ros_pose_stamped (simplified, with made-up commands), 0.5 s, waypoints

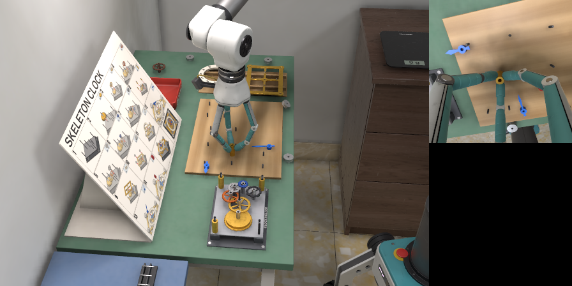R 584 -117 36, -1 0 -100, -83 -56 1, 8, tips 0 -11 199, 8 5 199, -9 5 199. Base. Camera 770 931 946, -10 -76 -65, -99 15 -2
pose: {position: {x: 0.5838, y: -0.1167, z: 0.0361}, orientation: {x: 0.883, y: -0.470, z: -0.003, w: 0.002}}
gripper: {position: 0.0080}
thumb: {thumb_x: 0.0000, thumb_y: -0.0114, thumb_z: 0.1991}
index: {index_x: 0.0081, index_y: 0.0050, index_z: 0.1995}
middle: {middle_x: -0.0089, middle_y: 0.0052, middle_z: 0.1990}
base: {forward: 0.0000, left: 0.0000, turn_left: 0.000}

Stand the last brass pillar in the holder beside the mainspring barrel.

pose: {position: {x: 0.5824, y: -0.0576, z: 0.0752}, orientation: {x: 0.883, y: -0.470, z: -0.003, w: 0.002}}
gripper: {position: 0.0000}
thumb: {thumb_x: 0.0000, thumb_y: -0.0051, thumb_z: 0.1971}
index: {index_x: 0.0001, index_y: -0.0008, index_z: 0.1962}
middle: {middle_x: -0.0004, middle_y: 0.0006, middle_z: 0.1955}
